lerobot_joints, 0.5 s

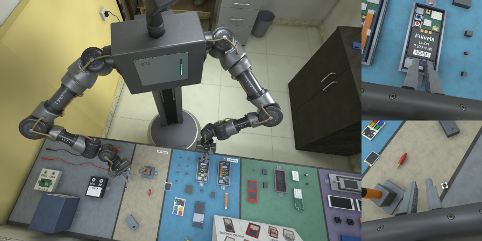R joints 57 60 -108 113 1 -36 -100, 490 -291 81, 61 28 -74, 41 -91 0, 16. L joints 62 32 -120 112 -14 -60 -66, 445 149 27, 53 -18 -83, -32 -95 0, 13. Torso joints 857. Base. Camera 644 2 1113, -40 5 -91, 17 98 -3
{"right_j1.pos": 57.1, "right_j2.pos": 60.0, "right_j3.pos": -107.8, "right_j4.pos": 113.3, "right_j5.pos": 0.6, "right_j6.pos": -35.6, "right_j7.pos": -99.8, "right_grip.pos": 15, "left_j1.pos": 62.4, "left_j2.pos": 32.5, "left_j3.pos": -120.1, "left_j4.pos": 112.0, "left_j5.pos": -14.1, "left_j6.pos": -60.0, "left_j7.pos": -66.4, "left_grip.pos": 11, "t1.pos": 857.3, "forward.pos": 0.0, "left.pos": 0.0, "turn_left.pos": 0.0}

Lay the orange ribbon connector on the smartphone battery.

{"right_j1.pos": 57.1, "right_j2.pos": 60.0, "right_j3.pos": -107.8, "right_j4.pos": 113.3, "right_j5.pos": 0.6, "right_j6.pos": -35.6, "right_j7.pos": -99.8, "right_grip.pos": 15, "left_j1.pos": 65.0, "left_j2.pos": 34.0, "left_j3.pos": -116.5, "left_j4.pos": 114.9, "left_j5.pos": -22.7, "left_j6.pos": -59.5, "left_j7.pos": -60.9, "left_grip.pos": 17, "t1.pos": 857.3, "forward.pos": 0.0, "left.pos": 0.0, "turn_left.pos": 0.0}
